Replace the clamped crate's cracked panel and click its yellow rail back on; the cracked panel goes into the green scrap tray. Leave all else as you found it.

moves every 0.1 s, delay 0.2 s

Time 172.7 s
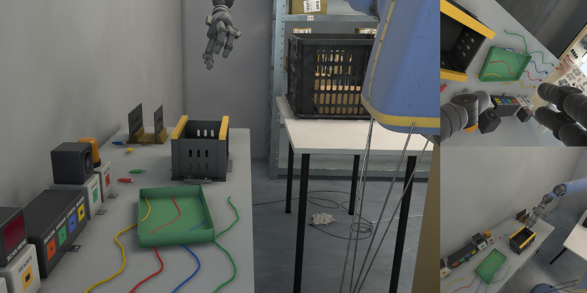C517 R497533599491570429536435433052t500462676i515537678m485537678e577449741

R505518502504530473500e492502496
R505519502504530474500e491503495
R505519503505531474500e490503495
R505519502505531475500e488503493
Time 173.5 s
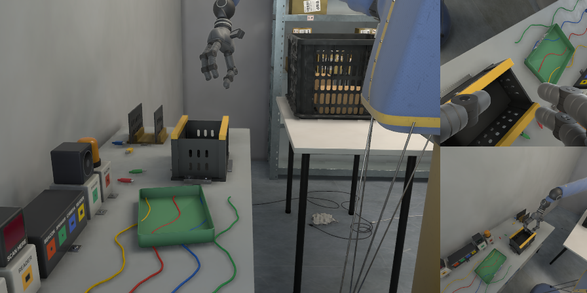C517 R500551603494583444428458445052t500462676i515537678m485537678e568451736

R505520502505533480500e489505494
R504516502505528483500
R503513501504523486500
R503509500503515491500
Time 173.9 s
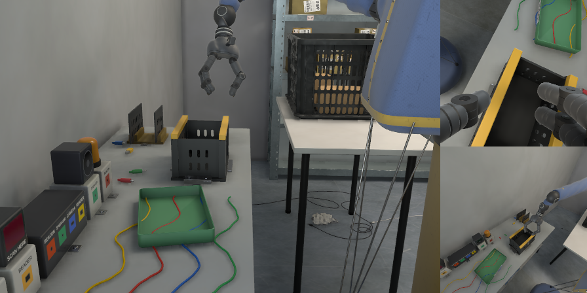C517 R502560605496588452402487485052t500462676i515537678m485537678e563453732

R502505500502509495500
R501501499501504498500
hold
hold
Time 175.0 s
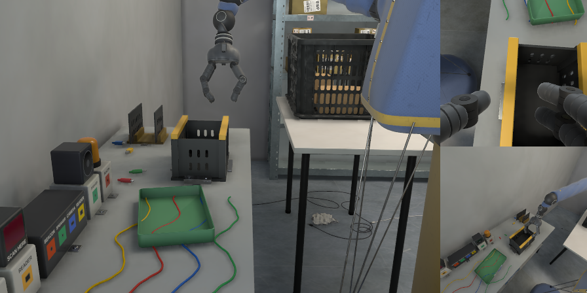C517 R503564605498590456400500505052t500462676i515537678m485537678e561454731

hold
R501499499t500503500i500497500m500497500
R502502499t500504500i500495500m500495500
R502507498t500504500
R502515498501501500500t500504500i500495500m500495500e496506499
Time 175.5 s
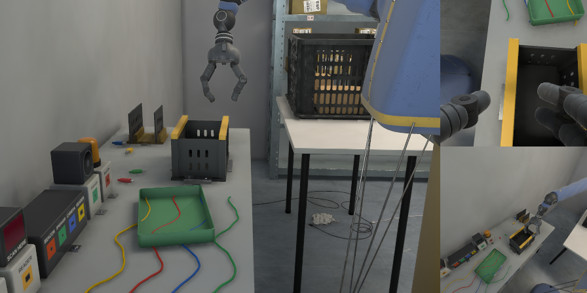C517 R503563605498590456400500504050t500463676i515536678m485536678e561454731

R503523497t500504500i500495500m500495500e493510497
R504531497t500504500i500495500m500495500e492516498
R504537497501500500500t500504500i500495500m500495500
R503535498t500504500i500495500m500495500
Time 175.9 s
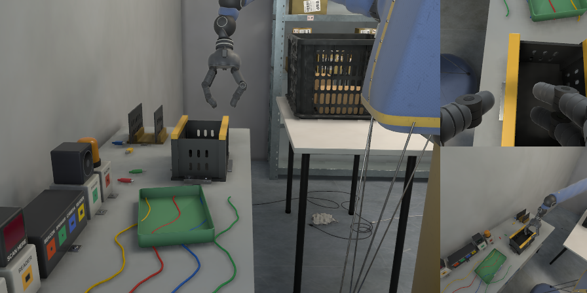C517 R504571604498590457400500505039t500468676i515530678m485530678e558458729

R502530499t500504500i500495500m500495500
R502520499t500504500i500495500m500495500
R502512498t500504500i500495500m500495500
R501504498t500504500i500495500m500495500
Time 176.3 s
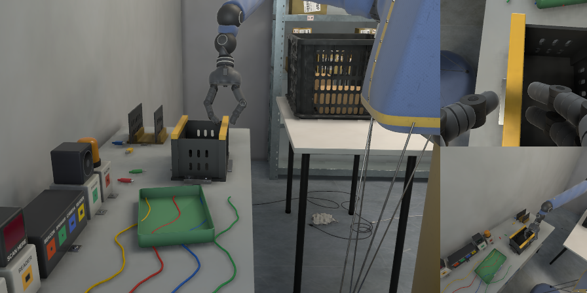C517 R504586604498591458400500505029t500473676i515524678m485524678e554466729

Rt500504500i500495500m500495500
Rt500504500i500501500m500501500
Rt500504501i500501500m500501500
Rt500504501
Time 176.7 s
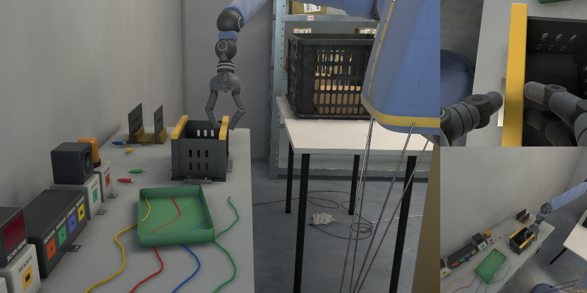C517 R504588604498591458400500505020t500477676i515520678m485520678e554467728

Rt500503499i500495499m500495499
Rt500514493i500485495m500485495
Rt500524487i500477491m500477491
Rt500528485i500475489m500475489
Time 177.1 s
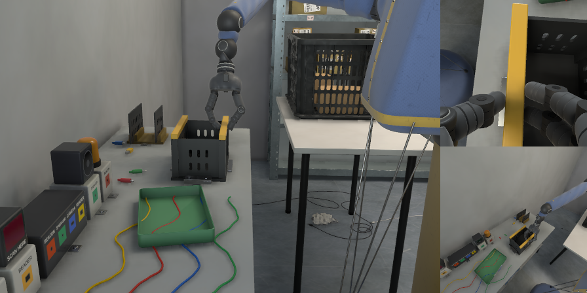C517 R504588604498591458400500505017t500480676i515520678m485520678e554467728

Ri500475490m500475490
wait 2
R501495499e501496500
R501492499
R501488498
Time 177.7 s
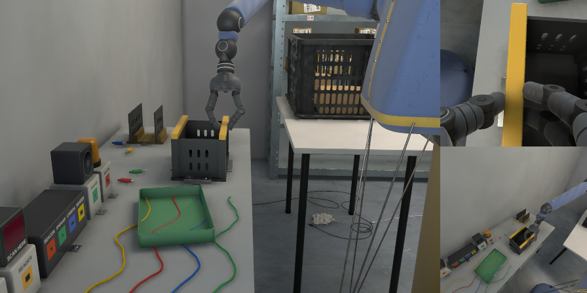C517 R504588604497591458400500505015t500481676i515519678m485519678e554467728

R501486499
R501480499
R499475499
R491473500501499500500e503484498
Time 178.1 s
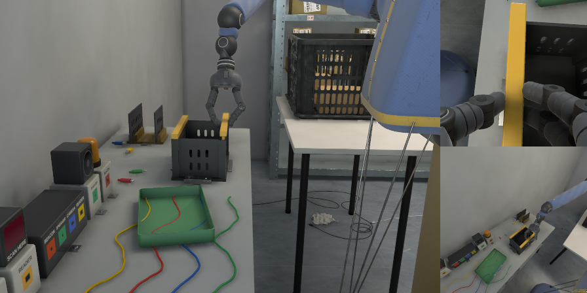C517 R505583604498590458400500505015t500481675i515518678m485518678e555463729

R480476500500497500500e498485493
R465485500500494500500e489490487
R454495502500492500500e482496482
R448499503500492500500e478498478
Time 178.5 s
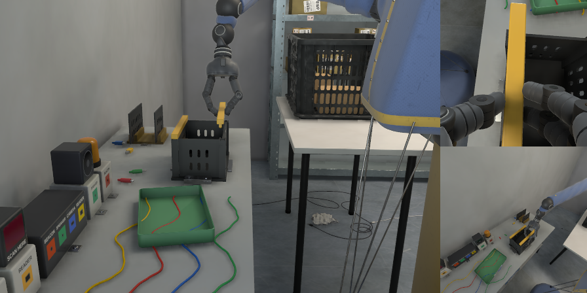C517 R499573604499590457400500502015t500481675i515518678m485518678e554457726

R448500502500492500500e476500476
R452500502500493500500e476501475
R457503501500493501500e478502476
R472510501
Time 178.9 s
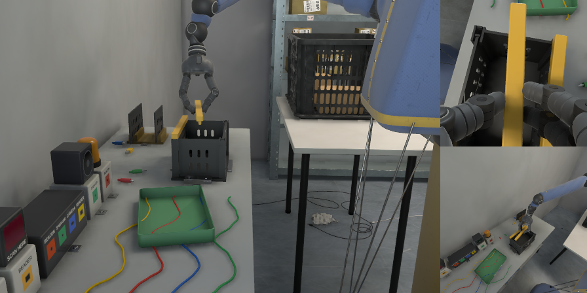C517 R477574606505590457400500490015t500481675i515518678m485518678e544456715

R487517500501498501500
R498518500
R500512499
R501505499
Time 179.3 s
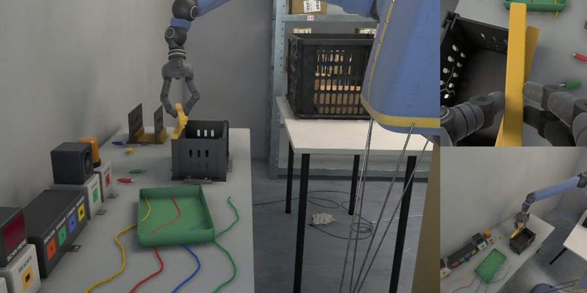C517 R467579606507590458401500484015t500481675i515518678m485518678e539459710

R502501498
hold
hold
R500501499t500521490i500481492m500482492
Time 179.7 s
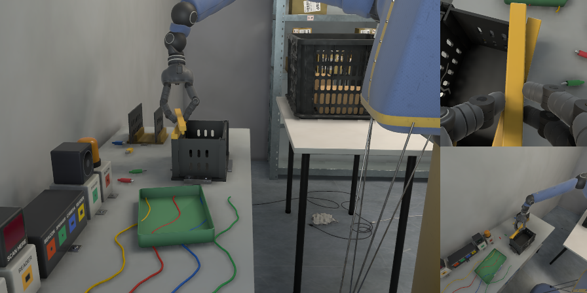C517 R467582606507591458401500485015t500481675i515518678m485518678e539461710

R499504499501501500500t500507497i500493498m500494498
R500504499t500499500i500501500m500501500
R501502499501500501500t500498500i500502500m500502500
Rt500498500i500503500m500503500
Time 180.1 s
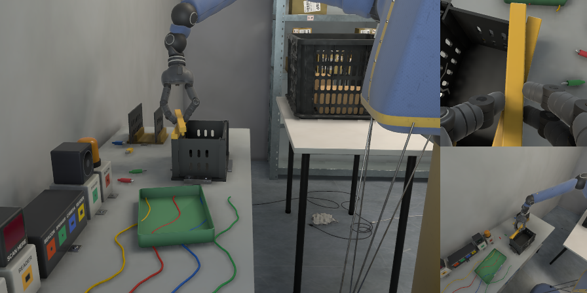C517 R466583606506591459401500485016t500480676i515519678m485519678e538462710

R501498499t500497500i500504500m500504500
R501495499t500492500i500508500m500508500
R501489498e500494498
R502479498t500495501i500505500m500504500e503489500
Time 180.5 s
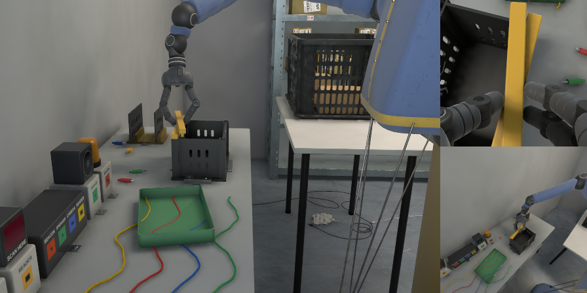C517 R466583606506591459401499485023t500477676i515522678m485523678e538461710

R505471498500501500500e506486502
R518471497500503500500e514488512
R532475496500505501500e521491521
R544483494500507502500e525497527
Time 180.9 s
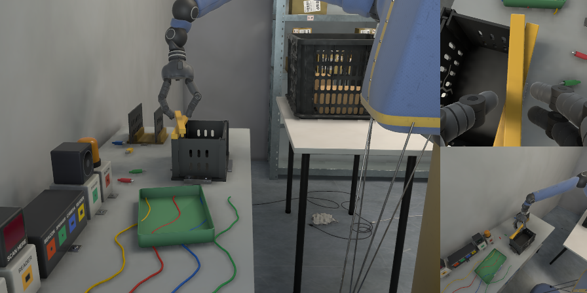C517 R467575606505591459401499486035t500470677i515528678m485528678e542455712

R548488493499508502500e525501527
R550493493499508501500e525504527
R548494493499508501500e523504523
R542494493499507501500e520503519
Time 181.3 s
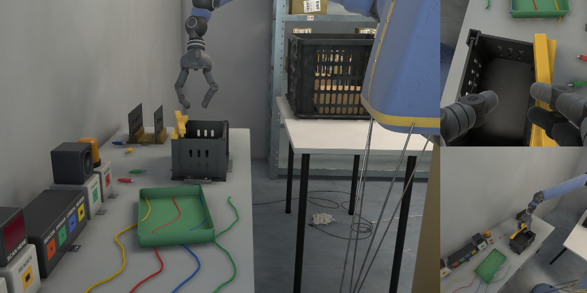C517 R486568604498591458400496497035t500470677i515528678m485528678e552454723

R535494494499506501500
R524496496500504500500
R515497497500502500500
R507498498
